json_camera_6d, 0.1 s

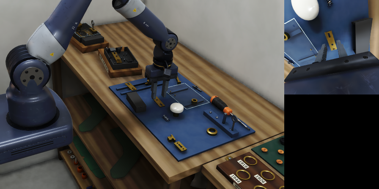R 62 0 1353, -7 85 53, -90 17 -39, 32. Base. Camera 755, 7 -84 -53
{"arm": {"position": [0.062, 0.000, 1.353], "rotation": [0.420, 0.507, -0.753, -0.904, 0.166, -0.393], "gripper": 0.032}, "base": [0.000, 0.000, 0.000]}

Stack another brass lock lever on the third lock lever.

{"arm": {"position": [0.065, 0.005, 1.352], "rotation": [0.426, 0.505, -0.751, -0.902, 0.176, -0.394], "gripper": 0.032}, "base": [0.000, 0.000, 0.000]}
